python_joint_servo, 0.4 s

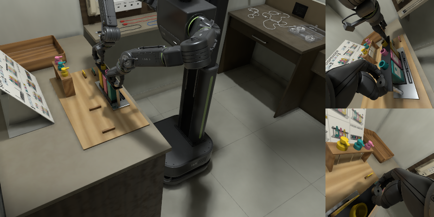R joints 124 11 -137 112 96 -79 157, 462 -134 954, 1 0 -100, 32 -95 0, 20, tips 13 23 104, 19 56 105, 5 55 105, -9 35 49, -18 35 44. L joints 111 47 -124 119 85 -30 14, 461 90 953, 0 0 -100, -51 86 0, 19, tips 14 -24 104, 21 -55 105, 5 -56 105, -8 -36 47, -18 -35 43. Torso joints 716. Base. Camera 819 1045 1698, -41 -63 -66, -86 51 4
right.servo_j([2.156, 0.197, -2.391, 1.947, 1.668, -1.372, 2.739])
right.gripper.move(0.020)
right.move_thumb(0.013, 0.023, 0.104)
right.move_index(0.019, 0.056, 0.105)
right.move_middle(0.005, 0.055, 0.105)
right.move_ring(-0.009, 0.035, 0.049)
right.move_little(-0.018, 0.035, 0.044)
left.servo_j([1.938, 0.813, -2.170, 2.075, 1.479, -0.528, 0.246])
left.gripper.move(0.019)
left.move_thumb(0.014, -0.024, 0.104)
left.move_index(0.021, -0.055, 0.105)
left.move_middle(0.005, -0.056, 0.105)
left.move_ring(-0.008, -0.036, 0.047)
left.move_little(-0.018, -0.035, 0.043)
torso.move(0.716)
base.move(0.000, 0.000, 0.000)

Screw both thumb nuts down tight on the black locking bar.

right.servo_j([2.162, 0.202, -2.393, 1.961, 1.640, -1.360, 2.695])
right.gripper.move(0.021)
right.move_thumb(0.013, 0.022, 0.104)
right.move_index(0.019, 0.057, 0.105)
right.move_middle(0.006, 0.056, 0.105)
right.move_little(-0.018, 0.035, 0.045)
left.servo_j([1.943, 0.809, -2.174, 2.094, 1.390, -0.548, 0.386])
left.move_thumb(0.014, -0.023, 0.103)
left.move_index(0.020, -0.055, 0.104)
left.move_middle(0.005, -0.056, 0.104)
left.move_ring(-0.009, -0.036, 0.047)
left.move_little(-0.018, -0.034, 0.043)
